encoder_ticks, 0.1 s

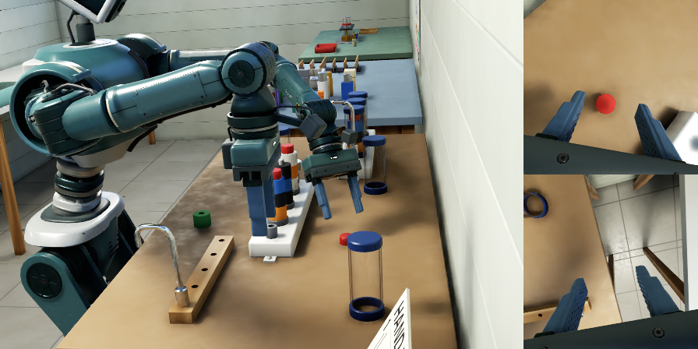R joints 103 61 -88 56 -92 103 -6, 503 -538 237, 2 0 -100, 1 -100 0, 58. L joints 91 8 -108 70 -83 45 1, 571 -77 72, 25 -42 -87, -87 -50 0, 60. Torso joints 417. Base. Camera 694 -1429 588, -20 93 -30, 98 18 -8
3221,2747,1045,2689,1002,3225,1984,58,3089,2138,819,2840,1108,2555,2055,60,417,0,0,2048

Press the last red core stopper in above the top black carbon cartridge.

3221,2748,1045,2689,1003,3225,1984,58,3074,2131,818,2823,1104,2546,2040,60,417,0,0,2048
